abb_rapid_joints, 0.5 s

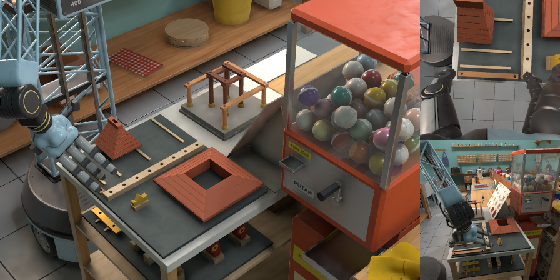R joints 39 55 -4 87 28 61 -59, 624 -371 931, 1 47 -88, 100 -3 -1, 151, tips 0 -88 176, 30 125 157, 0 86 178, -30 125 157. Torso joints 622. Camera 1872 -1013 2041, -59 52 -62, 68 74 -2
MoveAbsJ [39.3,55.2,-3.8,86.7,27.9,60.9,-59.0], vmax, fine, tool0;
g_MoveTo 151.4;
Set_thumb [0.0,-88.3,175.7];
Set_index [30.3,125.1,156.6];
Set_middle [0.0,86.3,178.0];
Set_ring [-30.3,124.7,156.8];
Set_torso [621.9];

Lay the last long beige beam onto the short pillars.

MoveAbsJ [39.5,56.4,-3.4,86.7,28.1,59.3,-59.5], vmax, fine, tool0;
g_MoveTo 151.8;
Set_thumb [0.0,-88.7,176.1];
Set_index [30.3,125.5,156.3];
Set_middle [0.0,86.7,178.3];
Set_ring [-30.3,124.6,157.3];
